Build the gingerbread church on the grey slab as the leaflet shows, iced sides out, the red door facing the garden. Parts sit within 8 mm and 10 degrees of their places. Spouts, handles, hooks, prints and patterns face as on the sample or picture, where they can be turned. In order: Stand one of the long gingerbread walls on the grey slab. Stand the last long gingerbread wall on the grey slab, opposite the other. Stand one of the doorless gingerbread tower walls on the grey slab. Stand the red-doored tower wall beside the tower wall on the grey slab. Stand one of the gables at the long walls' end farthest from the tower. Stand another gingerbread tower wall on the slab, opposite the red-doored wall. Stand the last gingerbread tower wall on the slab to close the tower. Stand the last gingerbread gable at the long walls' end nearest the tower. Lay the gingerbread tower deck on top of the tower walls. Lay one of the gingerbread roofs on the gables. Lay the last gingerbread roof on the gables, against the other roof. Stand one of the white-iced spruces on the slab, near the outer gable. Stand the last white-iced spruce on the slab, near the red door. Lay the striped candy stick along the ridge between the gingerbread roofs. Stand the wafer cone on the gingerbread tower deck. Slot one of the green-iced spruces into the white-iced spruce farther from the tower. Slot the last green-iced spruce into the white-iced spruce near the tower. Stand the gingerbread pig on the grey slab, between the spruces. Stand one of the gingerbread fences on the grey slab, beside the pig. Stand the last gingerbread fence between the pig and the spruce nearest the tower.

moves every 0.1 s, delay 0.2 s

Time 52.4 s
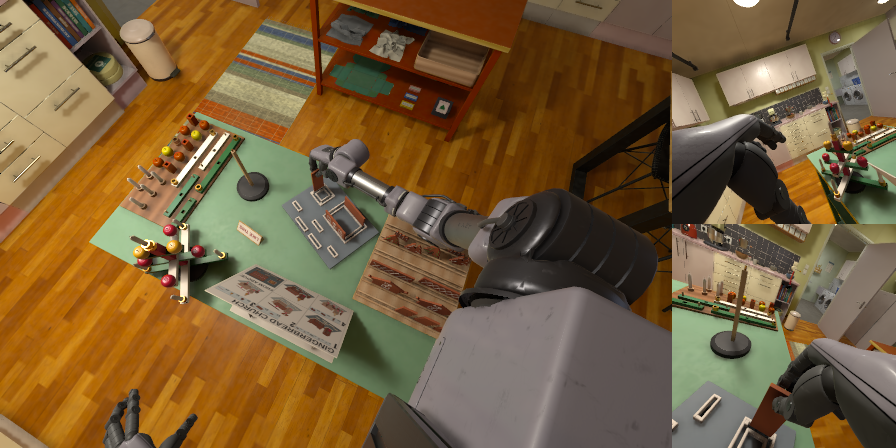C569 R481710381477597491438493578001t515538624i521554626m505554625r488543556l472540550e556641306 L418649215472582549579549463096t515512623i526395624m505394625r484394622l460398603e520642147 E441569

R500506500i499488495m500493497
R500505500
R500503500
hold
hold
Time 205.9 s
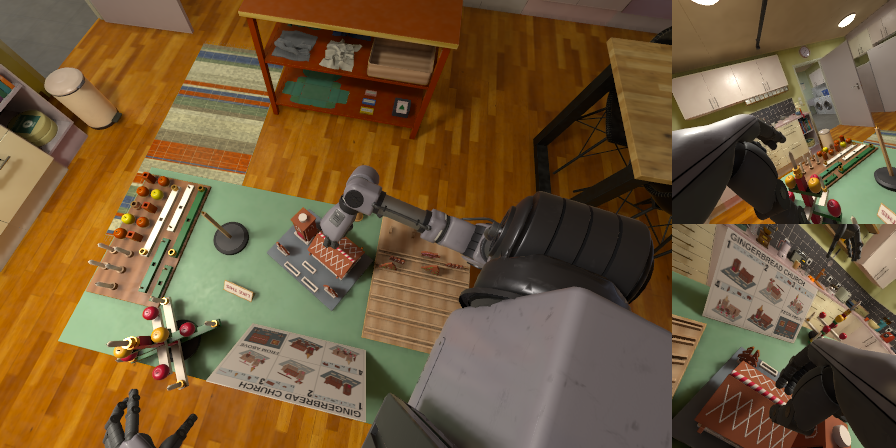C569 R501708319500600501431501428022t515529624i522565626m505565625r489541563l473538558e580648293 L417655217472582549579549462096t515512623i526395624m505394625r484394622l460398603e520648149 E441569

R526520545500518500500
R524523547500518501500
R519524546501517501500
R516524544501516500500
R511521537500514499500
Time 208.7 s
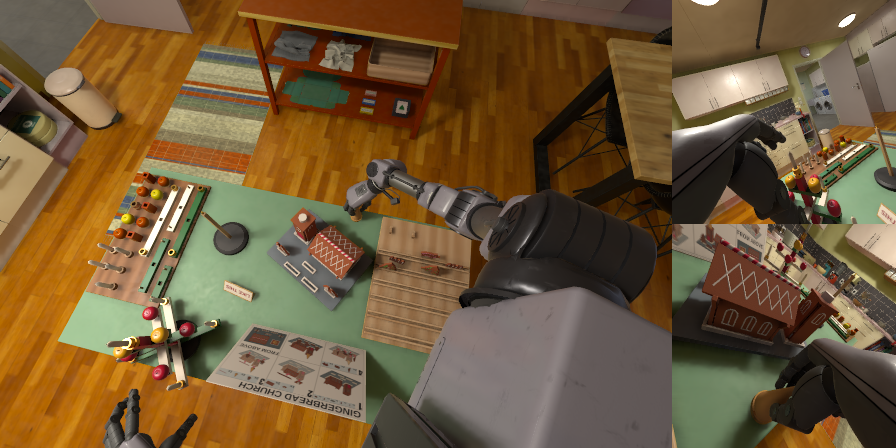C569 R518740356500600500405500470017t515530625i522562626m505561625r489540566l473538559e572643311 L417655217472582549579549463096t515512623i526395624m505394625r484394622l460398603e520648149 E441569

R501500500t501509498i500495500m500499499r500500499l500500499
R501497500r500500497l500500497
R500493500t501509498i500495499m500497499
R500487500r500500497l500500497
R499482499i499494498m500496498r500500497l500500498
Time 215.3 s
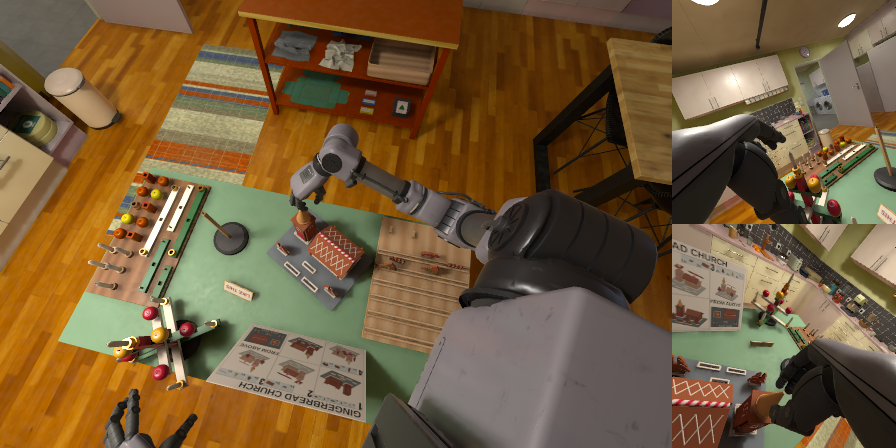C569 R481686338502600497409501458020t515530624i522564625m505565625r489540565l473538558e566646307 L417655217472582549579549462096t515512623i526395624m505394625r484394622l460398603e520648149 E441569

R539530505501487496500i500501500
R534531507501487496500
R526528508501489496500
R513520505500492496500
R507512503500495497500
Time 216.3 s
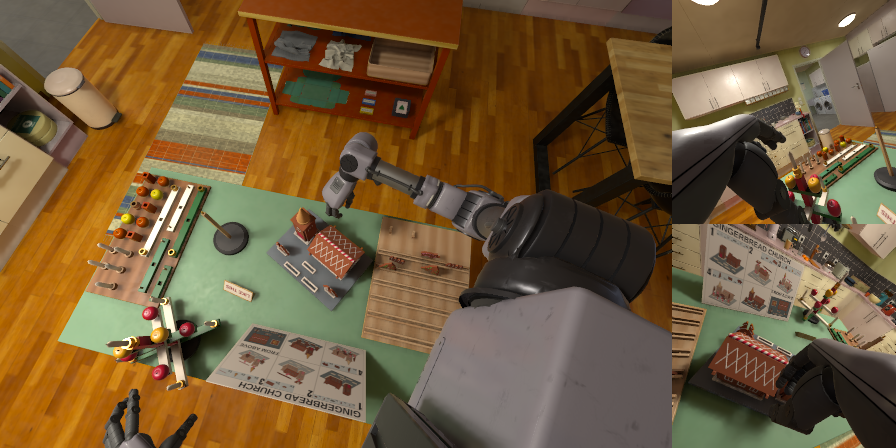C569 R504704341513599501426511434022t515529625i522565625m505565626r489540566l473538560e576642310 L417655217472582549579549463096t515512623i526395624m505394625r484394622l460398603e520648149 E441569

B497509494
B494522484
B491537473
B488549464
B486555459
B486555459
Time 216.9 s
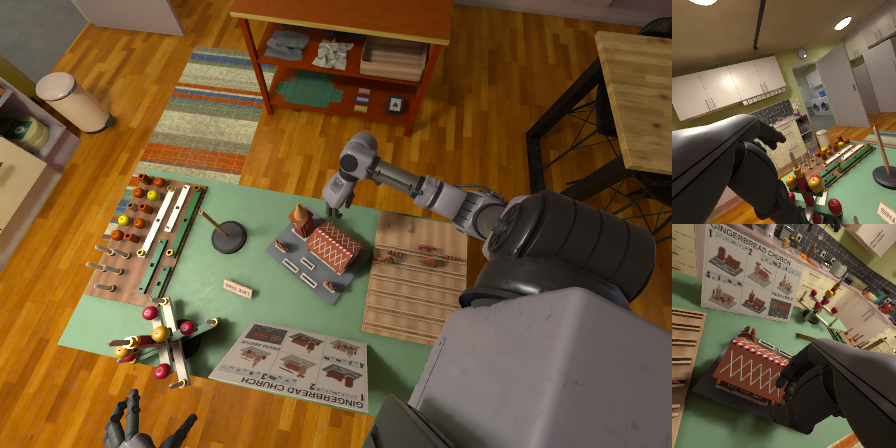C569 R505701337513599501425511434022t515529625i522565625m505565626r489540566l473538560e577640305 L418653213472582549579549462096t515512623i526395624m505394625r484394622l460398603e521646145 E441569

B487549463
B490538471
B493525481
hold
hold
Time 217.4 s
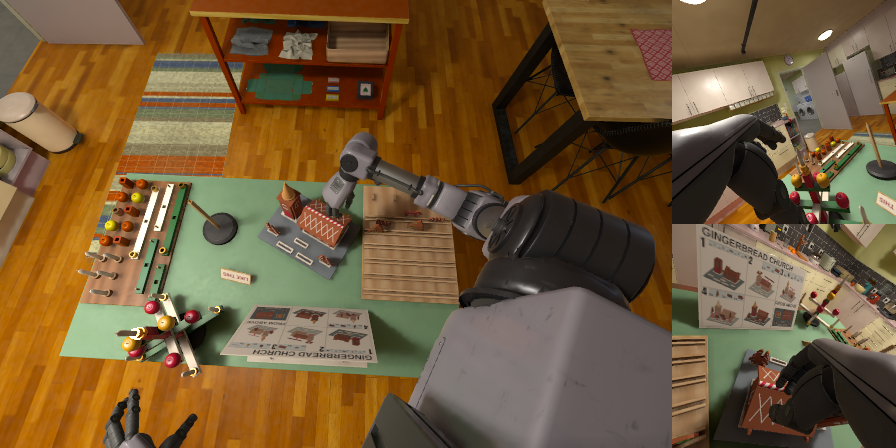C569 R509704341513599501425510435022t515529625i522565625m505565626r489540566l473538560e581642309 L422655217473582549578549462096t515512623i526395624m505394625r484394622l460398603e524649149 E441569

hold
hold
hold
hold
R504501500500499500500
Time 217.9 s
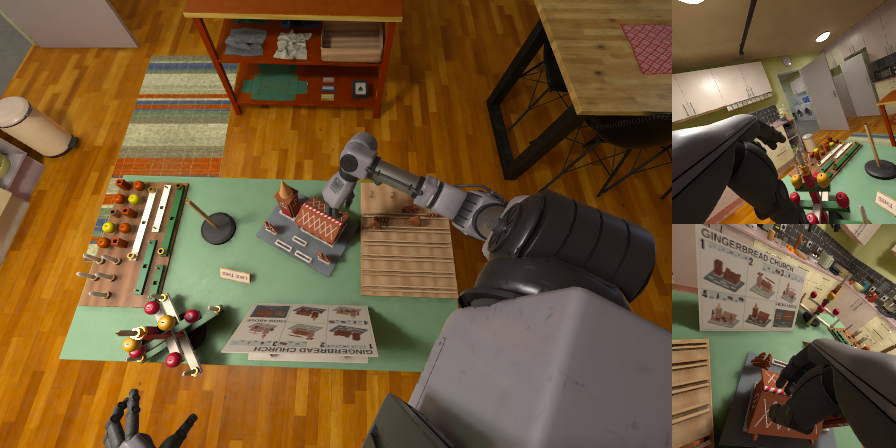C568 R509701343513599501426511434022t515529625i522565625m505565626r489540566l473538560e581640312 L423653219472582549579549463096t515512623i526395624m505394625r484394622l460398603e526646151 E441569

R510502500499498500500t500497500i500502500m500502500
R521503500499495500500
R530505501499493500500i500502500
R540507501498490500500
R547508501497488500500
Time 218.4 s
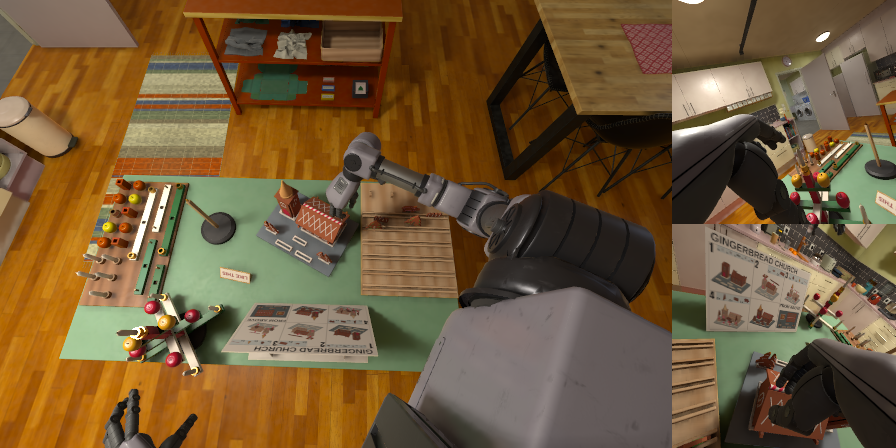C568 R513702343513599501428510431025t515527625i522566625m505566626r489540566l473538560e585638313 L423652219472582549579549463096t515512623i526395624m505394625r484394622l460398603e526646151 E441569

R552509501497487500500
R553510501498488500500t500503500i500498500m500498500
R553511502497487500500t500505499i500499500m500498499
R552512503497487500500t500509498i500497499m500496498r500500498l500500498
R551513505497486500500t500501500i500499500m500499500r500499500l500499500
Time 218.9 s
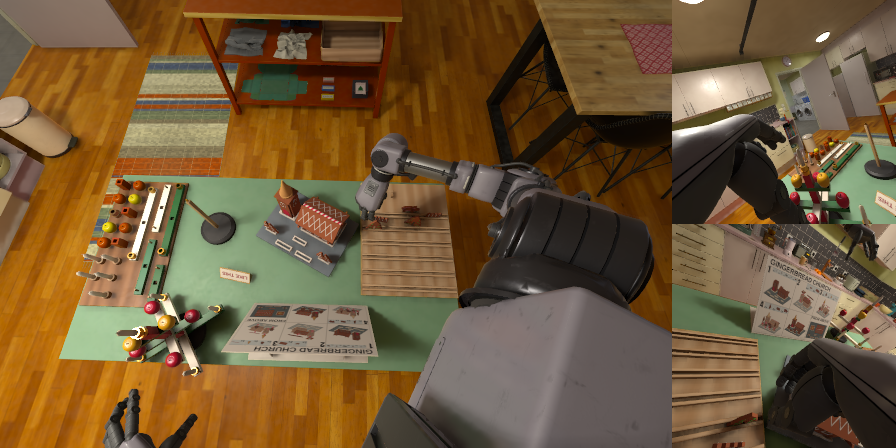C568 R537706343512599500444507418026t515526625i522567625m505567626r489540566l473538560e600626319 L423652219472582549579549463096t515512623i526395624m505394625r484394622l460398603e525646151 E441569

R551515506497486500500r500500501
R547517507497486500500t500496501r500500501l500500501
R543517508497487499500
R535516507498489499500
R526515506498492499500
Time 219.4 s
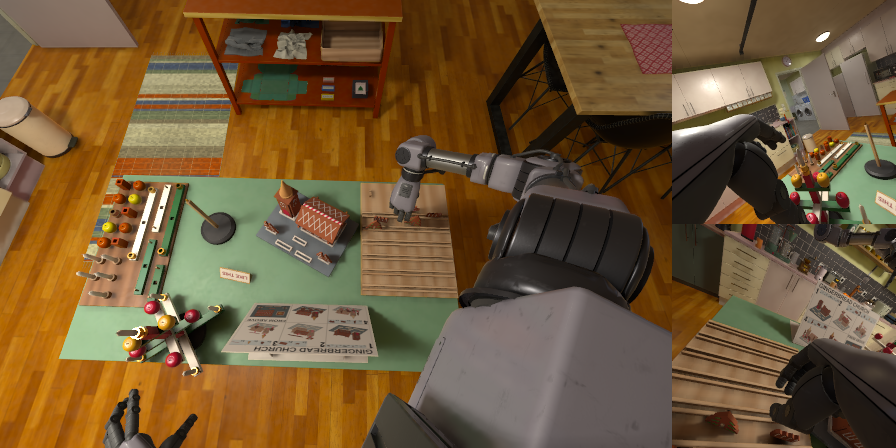C568 R564714346512599498466502406021t515530624i522565625m505565625r489540566l473537559e605620321 L423653219472582549579549463096t515512623i526395624m505394625r484394622l460398603e526646151 E441569

R514512503499495499500
R505509501
hold
hold
hold
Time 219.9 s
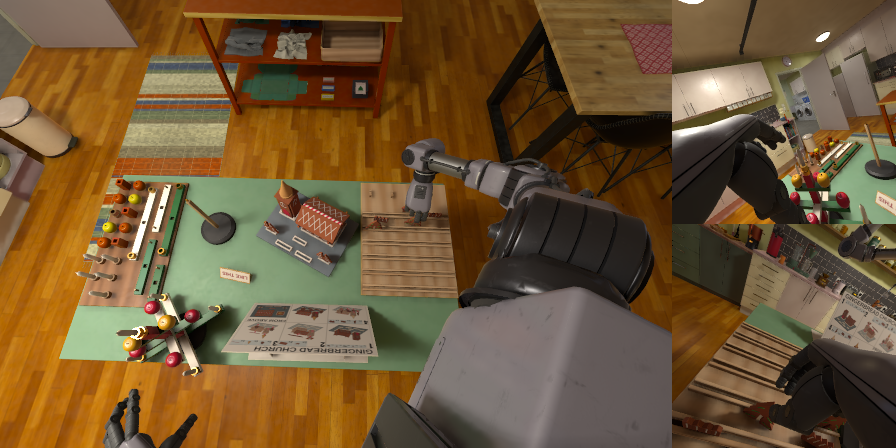C568 R576721349513599496478499402022t515529625i522565625m505565625r489540566l473538560e601625319 L423653219472582549579549463096t515512623i526395624m505394625r484394622l460398603e526646151 E441569

hold
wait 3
R500500501
hold
hold
hold
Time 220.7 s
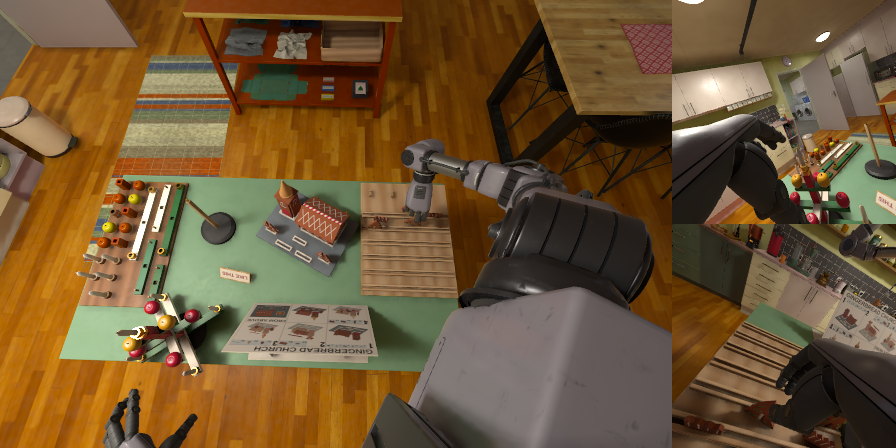C568 R576721349514599497478500402022t515529625i522565625m505565625r489540566l473538560e600625319 L423653219472582549579549463096t515512623i526395624m505394625r484394622l460398603e526646151 E441569

R500505500
R499510500t500502500i500498500m500498500
R499514500t500503500i500499500
R499515500500501500500t500507498i500497499m500497498r500500498l500500499
R500513500t500503500i500498500m500497500r500500499l500499500
R500509500t500504500i500496500m500496500r500500501l500500501
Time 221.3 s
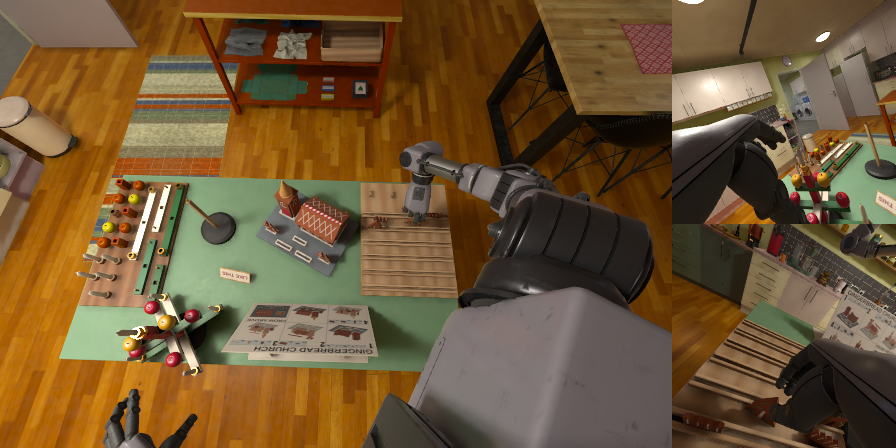C568 R576725349513599496478499402019t515530625i522564625m505563625r489540566l473538560e597629318 L423653219472582549579549463096t515512623i526395624m505394625r484394622l460398603e526646151 E441569

R500505500r500500501l500500501
Rt500503500i500496500m500495500
Rt500504500i500496500m500495500
Ri500496500m500495500
Rt500504500i500495500m500495500
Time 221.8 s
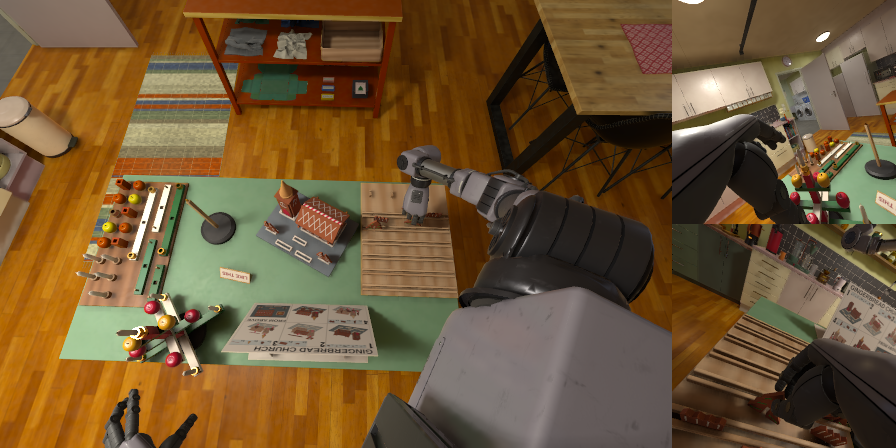C568 R576729349514599496477499403008t515536624i522560625m505558625r489540566l473537560e592632317 L423653219472582549579549463096t515512623i526395624m505394625r484394622l460398603e526646151 E441569

R500499500t500499500i500495500m500500499
R500496500t500504499i500499500m500498499l500500499
R500493501t501509497i500498499m500497498r500500498l500500498
R501487501t501514495i500497498m500494498r500500497l500500497
R501482500i500495497m500494497r500500497
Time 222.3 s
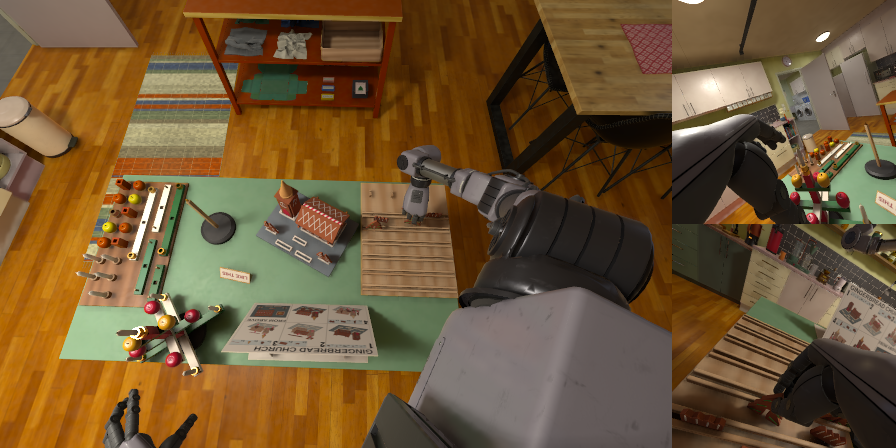C568 R576728349514599496477500403004t515536625i521555626m505555625r489540566l473537560e593631317 L423653219472582549579549463096t515512623i526395624m505394625r484394622l460398603e526646151 E441569

R499480498501503502500t501512496i499493497m500493497r500500497l500500497
R495482496501507503500r500500497
R489481490501511504500r500500497l500500498
R482481484500515504500r500500497l500500498
R475482477498518503500
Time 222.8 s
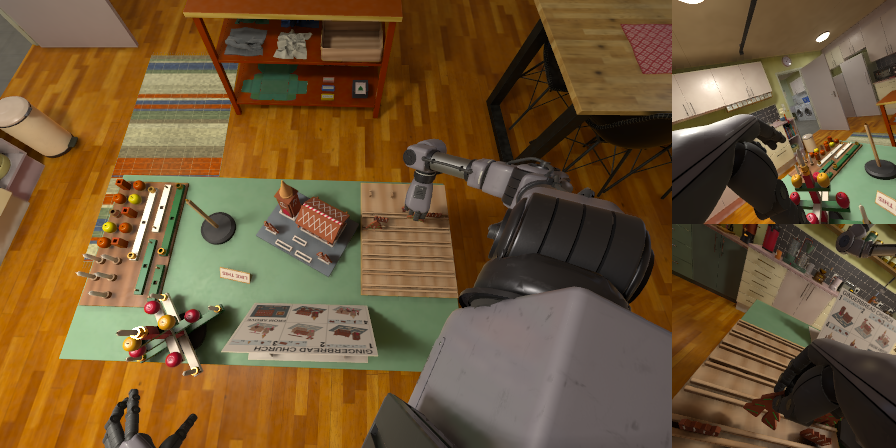C568 R575720348512599497473500404002t515539624i521556625m505554625r489540562l473537556e603623319 L423653219472582549579549463096t515512623i526395624m505394625r484394622l460398603e526646151 E441569

R469484473497520502500r500501497l500501498
R463488474497520500500
R458492476498520499500
R453495480500520498500r500501499l500501498
R452497483501520498500
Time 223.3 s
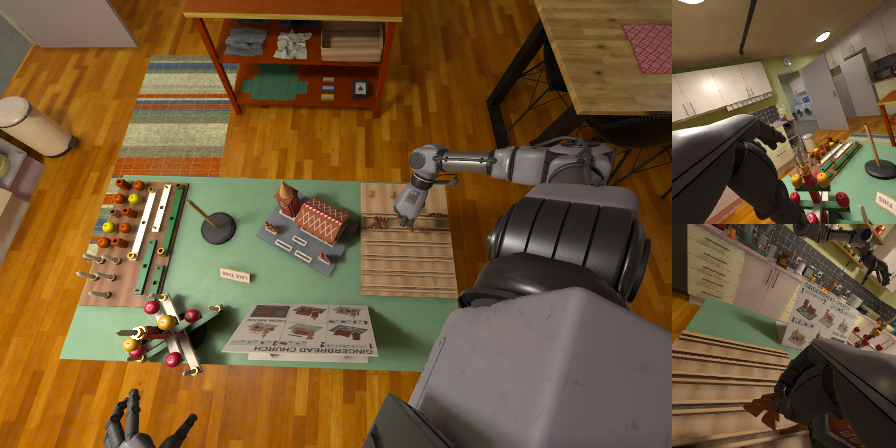C568 R561711337507599492445498417002t515539624i521556625m505554625r488541557l473538553e613611322 L423653219472582549579549463096t515512623i526395624m505394625r484394622l460398603e526646151 E441569

R453497485502520499500
R453496485502520500500
R456494486502520500500
R459492488501519500500
R460488489501520500500
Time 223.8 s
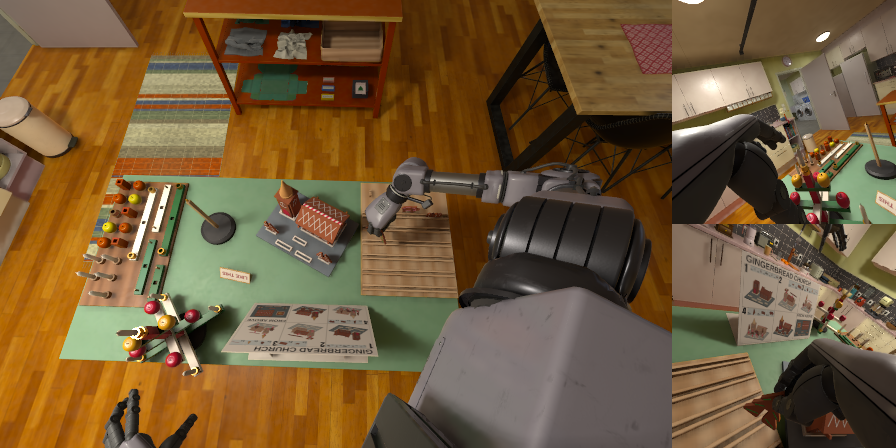C568 R537709327507599491419501442002t515539624i521556625m505554625r488542556l472539551e612621313 L423653219472582549579549463096t515512623i526395624m505394625r484394622l460398603e526646151 E441569

R462486490502520500500
R465485490502520500500
R467485489501520501500
R471486488501520502500
R473488488501519502500
